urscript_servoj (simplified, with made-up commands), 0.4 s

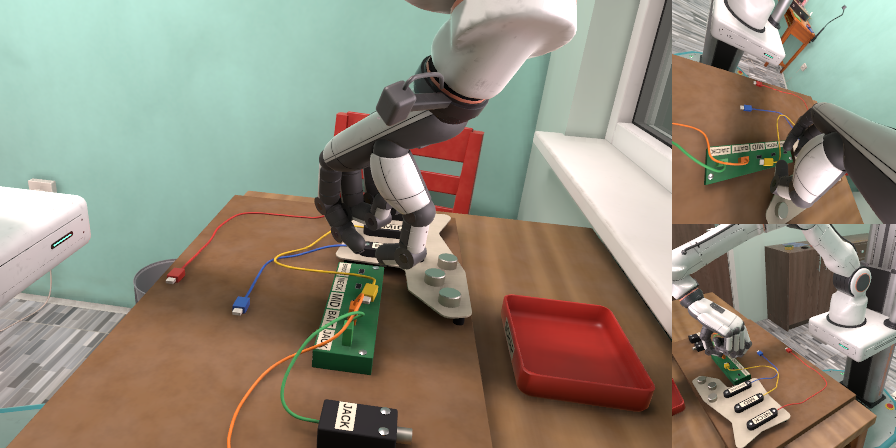R joints 6 40 74 -120 -114 64, 620 16 840, 12 6 -99, -78 63 -6, 9, tips 25 45 155, 25 89 156, 9 62 105, -14 57 93, -30 55 85. Torso joints 397. Base. Camera 645 -515 1106, -12 91 -40, 99 15 6
servoj([0.1027, 0.6897, 1.2838, -2.0880, -1.9931, 1.1186])
rq_move(238)
set_thumb([0.025, 0.045, 0.155])
set_index([0.025, 0.089, 0.156])
set_middle([0.009, 0.062, 0.105])
set_ring([-0.014, 0.057, 0.093])
set_little([-0.030, 0.055, 0.085])
set_torso([0.397])
set_base([0.000, 0.000, 0.0000])

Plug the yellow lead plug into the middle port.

servoj([-0.0035, 0.8246, 1.0878, -2.1257, -2.2603, 1.3060])
set_thumb([0.025, 0.045, 0.154])
set_ring([-0.014, 0.058, 0.093])
set_little([-0.030, 0.055, 0.084])
